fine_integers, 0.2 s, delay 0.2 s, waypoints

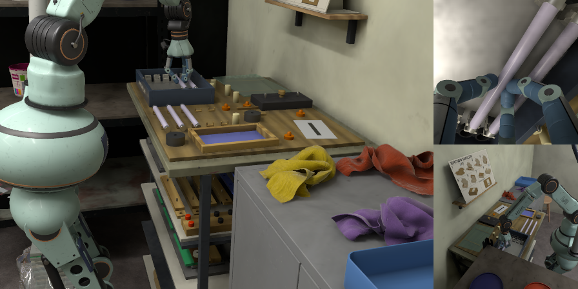R 413 340 54, 7 0 -100, 100 -2 7, 8, tips 0 -19 146, 6 6 145, -6 6 145. Base. Camera -3 -1356 495, 29 88 -37, 95 -30 3
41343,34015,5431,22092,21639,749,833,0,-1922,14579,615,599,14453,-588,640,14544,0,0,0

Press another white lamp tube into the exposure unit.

41312,33978,7332,22113,21670,705,3271,0,-2442,14662,2131,1256,14628,-2094,1201,14645,-57,-94,6
